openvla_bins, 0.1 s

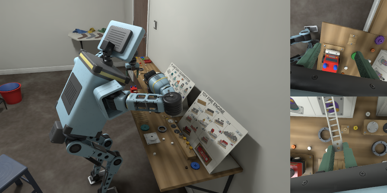R 90 26 1376, 26 73 64, 51 45 -73, 21. L -111 -169 1682, -4 85 52, 96 -10 25, 77. Base. Camera 871, 4 -86 -51

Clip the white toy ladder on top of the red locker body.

119 121 136 129 107 115 29 128 128 128 128 128 128 179 128 128 128
